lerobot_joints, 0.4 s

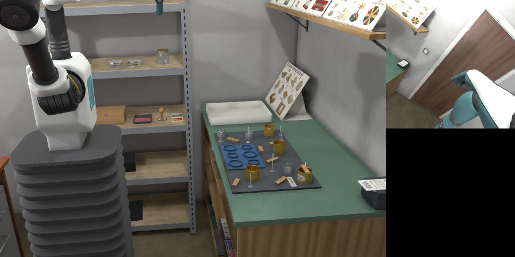R joints 8 147 62 155 -70 -16, 378 -505 797, 27 0 -96, 96 0 27, 96, tips 15 -12 123, 21 106 124, 4 106 125, -13 107 122, -28 104 102. Torso joints 427. Base. Camera 323 -1335 850, 7 93 -37, 100 -9 -3
{"j1.pos": 8.0, "j2.pos": 146.9, "j3.pos": 62.2, "j4.pos": 155.4, "j5.pos": -69.7, "j6.pos": -16.0, "grip.pos": 100, "thumb_x.pos": 14.9, "thumb_y.pos": -12.0, "thumb_z.pos": 123.1, "index_x.pos": 21.1, "index_y.pos": 105.6, "index_z.pos": 124.2, "middle_x.pos": 3.9, "middle_y.pos": 106.3, "middle_z.pos": 125.3, "ring_x.pos": -12.6, "ring_y.pos": 106.7, "ring_z.pos": 121.6, "little_x.pos": -28.2, "little_y.pos": 104.4, "little_z.pos": 102.2, "t1.pos": 427.4, "forward.pos": 0.0, "left.pos": 0.0, "turn_left.pos": 0.0}

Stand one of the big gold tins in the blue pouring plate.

{"j1.pos": 6.7, "j2.pos": 144.5, "j3.pos": 63.7, "j4.pos": 153.2, "j5.pos": -70.9, "j6.pos": -15.5, "grip.pos": 100, "thumb_x.pos": 14.9, "thumb_y.pos": -12.0, "thumb_z.pos": 123.1, "index_x.pos": 21.1, "index_y.pos": 105.6, "index_z.pos": 124.3, "middle_x.pos": 3.9, "middle_y.pos": 106.3, "middle_z.pos": 125.3, "ring_x.pos": -12.6, "ring_y.pos": 106.7, "ring_z.pos": 121.6, "little_x.pos": -28.2, "little_y.pos": 104.3, "little_z.pos": 102.2, "t1.pos": 427.4, "forward.pos": 0.0, "left.pos": 0.0, "turn_left.pos": 0.0}
